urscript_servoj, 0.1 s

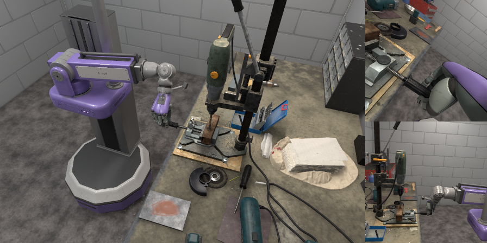R joints -96 96 9 -36 -93 95, 102 525 912, -2 12 -99, 100 1 -2, 21, tips 15 29 122, 22 66 123, 4 65 123, -13 65 121, -27 63 108. Torso joints 560. Camera 840 853 1718, -67 -23 -70, -34 94 2
servoj([-1.6816, 1.6785, 0.009, -0.6350, -1.6215, 1.6654])
rq_move(197)
set_thumb([0.015, 0.029, 0.122])
set_index([0.022, 0.066, 0.123])
set_middle([0.004, 0.065, 0.123])
set_ring([-0.013, 0.065, 0.121])
set_little([-0.027, 0.063, 0.108])
set_torso([0.560])

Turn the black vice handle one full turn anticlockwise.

servoj([-1.6258, 1.7544, 0.013, -0.5247, -1.6467, 1.5663])
rq_move(190)
set_thumb([0.015, 0.027, 0.121])
set_index([0.022, 0.068, 0.123])
set_middle([0.004, 0.068, 0.123])
set_ring([-0.013, 0.068, 0.120])
set_little([-0.027, 0.067, 0.108])
